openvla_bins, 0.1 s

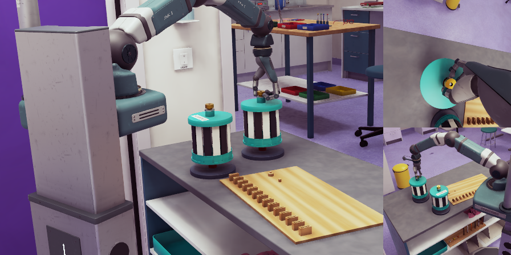R 215 -117 2004, -54 77 34, 82 58 -2, 10, tips 18 53 118, 29 79 91, 1 78 98. Base. Camera 628, -6 -97 -25

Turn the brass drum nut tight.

128 128 129 129 147 133 0 128 128 128 128 128 128 128 128 128 128 128 128
